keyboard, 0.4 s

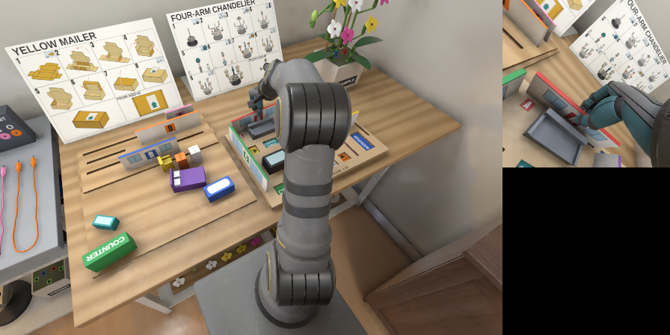R 20 530 626, 4 100 1, -43 1 90, 5, tips 12 29 105, 17 46 106, 3 47 105. Base. Camera 613, 0 80 60, 100 0 0

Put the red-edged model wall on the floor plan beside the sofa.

> d3 f7 w1 k1 j1 x5
